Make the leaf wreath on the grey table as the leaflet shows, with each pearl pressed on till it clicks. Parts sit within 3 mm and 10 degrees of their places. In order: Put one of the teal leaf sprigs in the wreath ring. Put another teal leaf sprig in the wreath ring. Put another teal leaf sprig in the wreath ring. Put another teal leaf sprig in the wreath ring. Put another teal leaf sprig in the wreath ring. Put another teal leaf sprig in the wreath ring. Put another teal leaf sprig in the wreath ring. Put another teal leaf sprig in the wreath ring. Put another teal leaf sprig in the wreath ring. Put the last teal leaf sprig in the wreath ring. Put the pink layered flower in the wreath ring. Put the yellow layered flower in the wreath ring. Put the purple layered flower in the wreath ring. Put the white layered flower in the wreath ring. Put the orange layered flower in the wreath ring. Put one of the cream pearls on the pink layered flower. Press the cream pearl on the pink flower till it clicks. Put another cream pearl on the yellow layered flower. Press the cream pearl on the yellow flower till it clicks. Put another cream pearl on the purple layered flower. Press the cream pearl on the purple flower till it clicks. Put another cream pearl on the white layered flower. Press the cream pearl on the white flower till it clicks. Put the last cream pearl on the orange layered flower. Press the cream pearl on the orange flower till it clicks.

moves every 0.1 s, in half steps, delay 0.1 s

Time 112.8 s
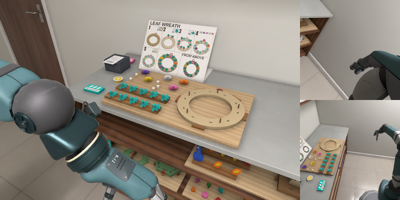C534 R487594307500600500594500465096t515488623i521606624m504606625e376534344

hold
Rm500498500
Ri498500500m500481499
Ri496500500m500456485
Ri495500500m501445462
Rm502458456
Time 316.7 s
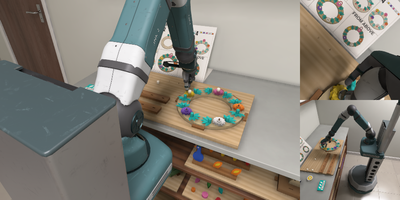C534 R535628474500600500543500590011t515529624i515566626m506544574e500508397

R412498603500478500500
R405500607500478500500
R408502600500480500500
R417506589502482499500
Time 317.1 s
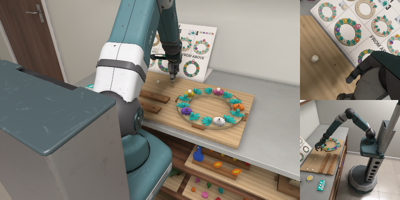C534 R517628495500600499528501596014t515526624i515568626m506544574e493516407

R442520561503488501500
R465532535503494501500
R484532515
R493526504
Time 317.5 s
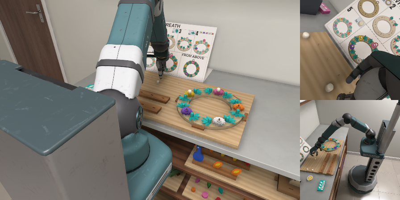C534 R506633507500600500520500598014t515526624i515568626m506544574e490523413

R498516501
R500508500500500500500
hold
hold
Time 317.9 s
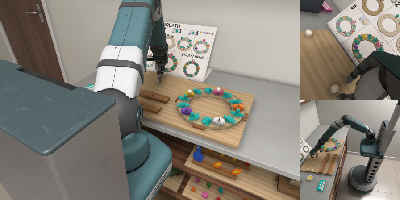C534 R506635507500600500520500598014t515526624i515568626m506544574e490525413

hold
R493504500500498500500
R487508502
R485512503500498500500
R489514502500498500500
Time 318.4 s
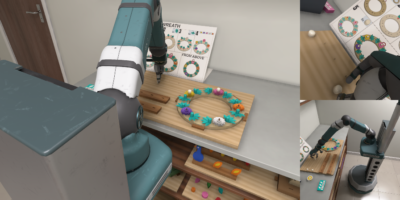C534 R504637508500600500519500598014t515526624i515568626m506544574e490525414

R493518500
R497520499
R500516500
R500510500
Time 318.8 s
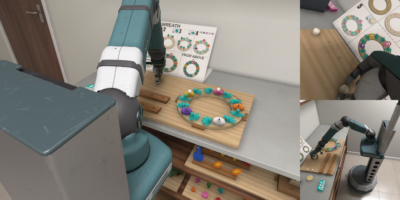C534 R503641508500600500519500598014t515526624i515568626m506544574e489528415

R500504500
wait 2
Rt500504500i500495500
hold
Rt500504500i500494500
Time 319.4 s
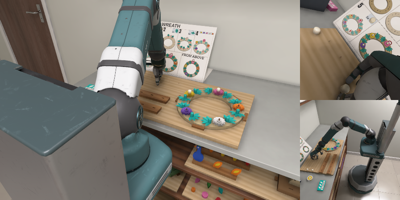C534 R503641508500600500519500598012t515528624i515566626m506544574e489528416

Rt500504500i501494500
Ri501494500
Rt500503500i501493499
Rt500504500i501493499
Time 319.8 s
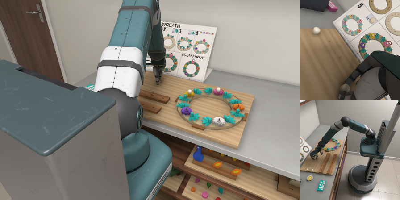C534 R503641508500600500519500598005t515532624i516560626m506544574e489528416

Rt500502499i500495498
Rt501506498i501493498m500500497
hold
Rt501508498i501493498m500500497
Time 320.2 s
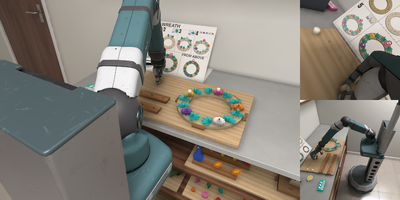C534 R503641508500600500519500598004t515532624i516559626m506544573e489528416

Rm500500497
Rm500500497
hold
Rt500506498m500500497
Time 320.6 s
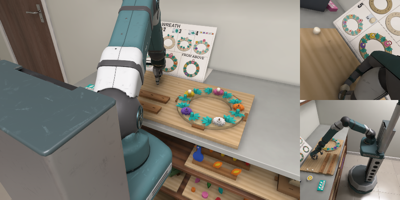C534 R503641508500600500519500598004t515532624i516559626m506544569e489528416

R502498499
R502490499
R500476500m500500497
R500458500
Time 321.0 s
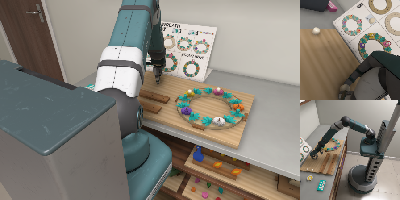C534 R503639508500600500519500598004t515532624i516558626m506544567e489526415

R503448491
R511450474500502500500
R521462448500506500500
R532480417500510500500
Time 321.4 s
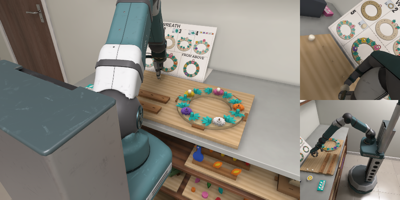C534 R505629502500600500520500598004t515532624i516558626m507544565e490517409

R543494393500512500500
R549502380498514501500
R551504374497516499500
R553506372497518499500
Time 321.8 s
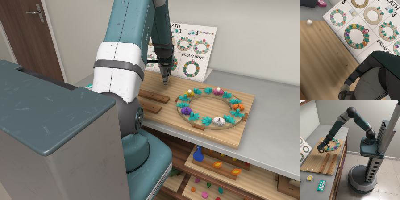C534 R514629478500600501530499595004t515532624i516558626m507544565e493506397

R553506372498518501500
R553506372498520501500
R553506375499522498500
R549506385499522498500
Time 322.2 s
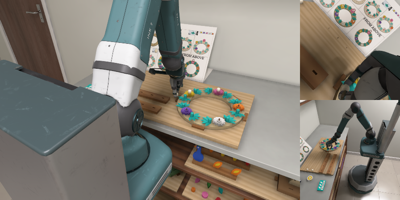C534 R524630451500600501544499590004t515532624i516558626m507544565e497499386

R540504407497518499500
R528502441497512499500
R518502469
R511502483500504500500
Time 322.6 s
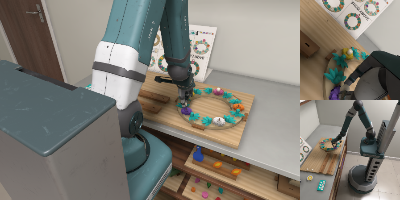C534 R530630437500600500552500585004t515532624i516558626m507544565e499497381

R506500491
R504500495
R503500498497500499500
hold
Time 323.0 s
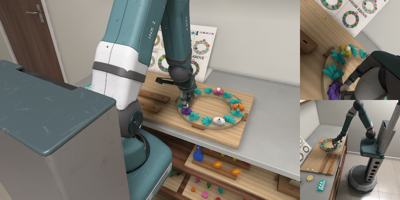C534 R530630437500600500553500585004t515532624i516558626m507544565e500497381

Rt501507498
R500500500
hold
R500502500
R501506502
R501508502502500499500
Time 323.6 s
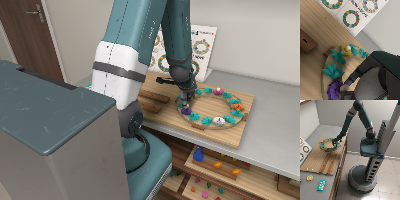C534 R530630437500600500553500585004t515532624i516559626m507544565e500497381

R499508503
R498510501
R500510500
R500510500
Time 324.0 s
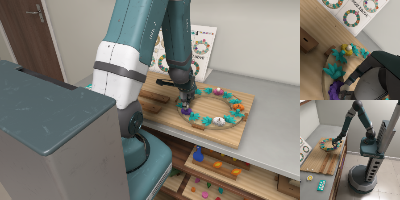C534 R530633437500600500553499585004t515532624i516559626m507544565e501498383

R500508500
hold
hold
hold
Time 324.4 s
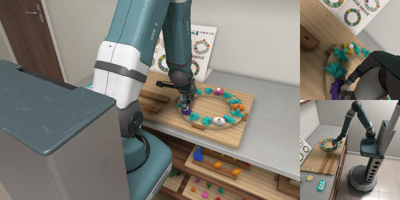C534 R530634437500600500553500585004t515532624i516559626m507544565e502499384

Rt501503499i501497499
Rt499500500i500499500
Rt500498500i500502500
Rt500497500i499503500
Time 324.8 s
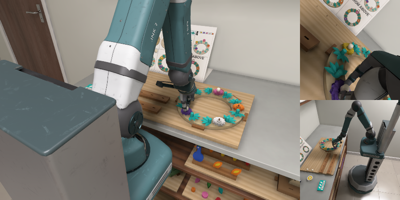C534 R530634437500600500553499585006t515531624i516560626m507544565e502499384

hold
hold
Rt500501500i500503500m500500502
hold
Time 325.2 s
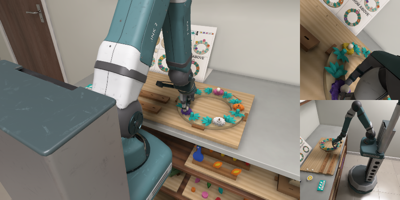C534 R530634437500600500553500585009t515529624i515562626m507544565e502499384

R500498500m500499507
R502494499
R502486499t500500501m500501504
R501480497m500500502
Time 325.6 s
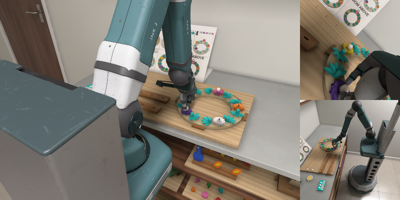C534 R531632437500600500553499585009t515530624i515564626m507544571e501498382

R499480498m500500502
R500484500
R500490500m500500502
hold
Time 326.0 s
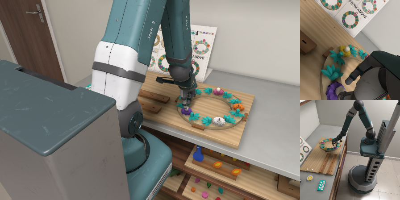C534 R531629437500600500553499585009t515530625i515564626m507543573e499496380

hold
hold
Rt500506500i500494500
hold
Rt500506500i500493500
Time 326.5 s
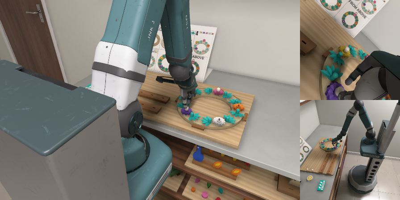C534 R531629437500600500553499585003t515534625i515560626m507543574e499496380

Rt500506500i501493500
Rt500506500i501493500
Rt500506499i501493499
Rt500506498i501492498
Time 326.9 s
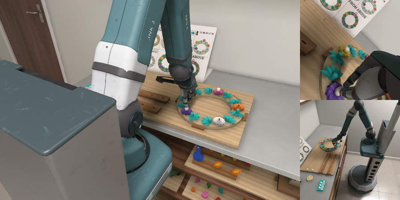C534 R531629437500600500553499585000t515540625i516553626m507543574e499496380

R502502499t502515494i503484494m500500498
R502504499t501509497i502491497m500500497
R500504500t500504499i500495499m500500497
Rm500500497
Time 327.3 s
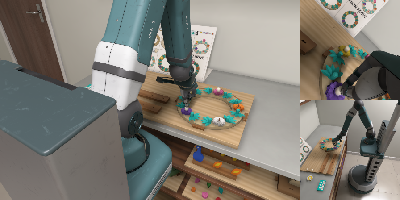C534 R531630437500600500553499585000t515541624i517552626m507543572e500496380

R500502500i500496499m500500497
R502504499t501504499m500500497
R500508500m500500499
R499512498t501505498
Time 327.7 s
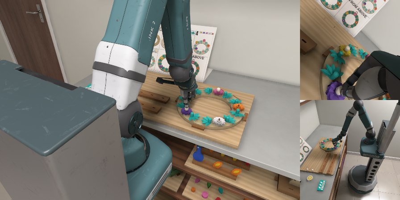C534 R531630437501600500553499585000t515541625i517552626m507543568e500497381

R499512498
R498516497498502501500t502515494i503485494
R498522497t503527488i505474487m500501499
R497526495498500501500t504531484i505468482m500500497
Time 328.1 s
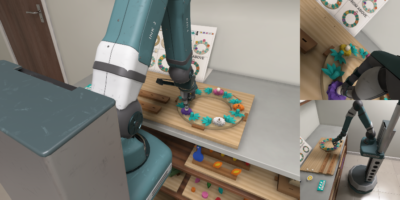C534 R531631437500600501554499584000t515542624i519551626m507544568e501497382

R496528493t503527488i502473486
Rt504522491i503477489m500500497
Rt504517494i503482493m500501499
R498528494t503512496i502487495m500500501
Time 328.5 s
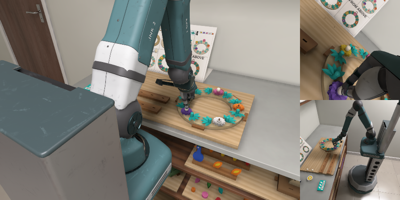C534 R530631437501600502553498585000t513542624i517551626m507544565e501498382

Rt502507498i501492497m500500503
hold
R498520494t502506498i500495498m500500503
R497506492t502498499i499506501m500500504
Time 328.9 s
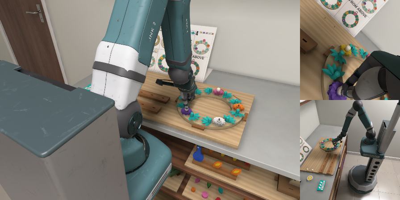C534 R531631437501600501553499585000t514541624i517550625m507544568e501498382

R493492500497498502500t502489500i499514501m500500505
R484480515498494501500t501486500i498517500m499500505
R468478542501488502500i499514499
R446488571501482502500
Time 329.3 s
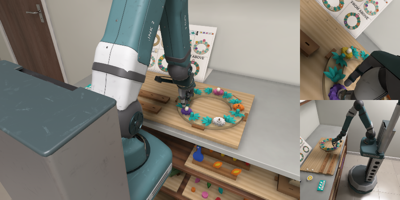C534 R527628440500600500550500587011t515529624i515565625m506544574e497496380

R430496593501478502500
R421500606502478503500i500501500
R414500611502478503500
R411500613502478503500
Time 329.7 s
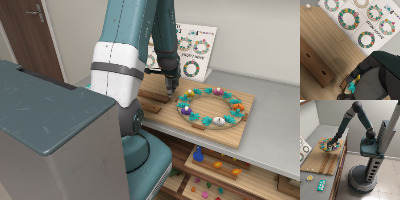C534 R512628461498600500535500594014t515526624i516568625m506544574e492500389

R409500614502480503500
R409500614502482503500
R409500614502484503500
R411500613502484503500
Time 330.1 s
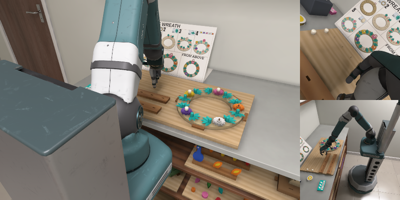C534 R494628485496600500522501598014t515526624i516568625m506544574e485507400

R411500613502486503500
R411498613502488503500
R417500607502490503500
R427502593502492503500
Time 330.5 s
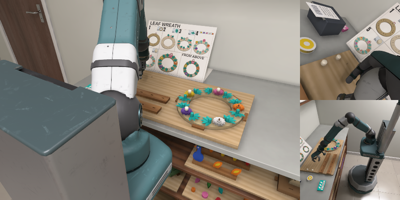C534 R477628508493600500512501599014t515526624i516568625m506544574e478519411

R445512569502494503500
R466528543
R483536521503498501500
R493530507
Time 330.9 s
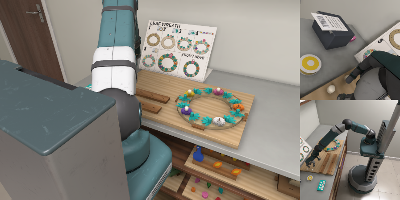C534 R469633519492600500509501600014t515526624i516568625m506544574e475529418

R498518501
R500510500
hold
hold
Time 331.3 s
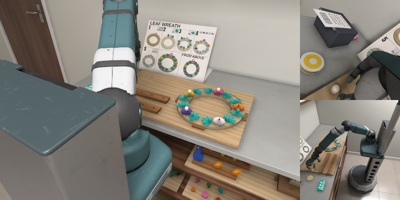C534 R468636519492600501509500600014t515526624i516568625m506544574e475531418

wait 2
R494504502
R487508502500498500500
R486510500
R488512500500498500500
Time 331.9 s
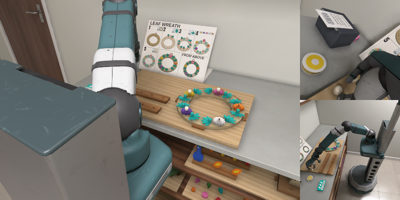C534 R467637519492600500508500600014t515526624i516568625m506544574e474532419

R493518500
R497520499
R500516500
R500510500
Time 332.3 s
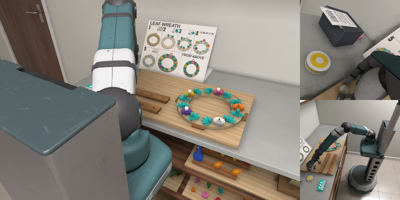C534 R466640519492600500508500600014t515526624i516568625m506544574e473534420

hold
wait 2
Rt500505500i499496500
hold
Ri500495500
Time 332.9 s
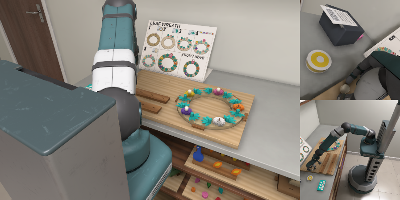C534 R466641519492600500508500600012t515528624i515566625m506544574e473535420

Rt500504500i500495500
Rt500504500i501495500
Rt500504500i501494500
Rt500502500i501494500
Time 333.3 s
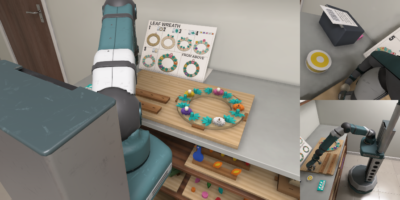C534 R466641519492600501508500600005t515533624i515562626m506544574e473535420

Rt500503499i500496498m500500499
Rt501506498i501493497m501500497
Rt501507498
Rt501508498i501493499m500500497
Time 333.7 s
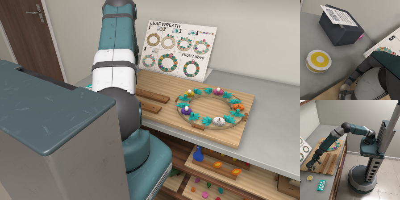C534 R466641519492600500508500600004t515533624i516559625m506544573e473535420

Rm500500497
Rm500500497
hold
Ri501494498m500500497
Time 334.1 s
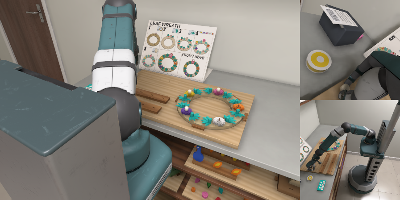C534 R466641519492600500508500600003t515533624i516559626m507544569e473535420

R500498500
R500490500
R500474500m500500497
R502456499
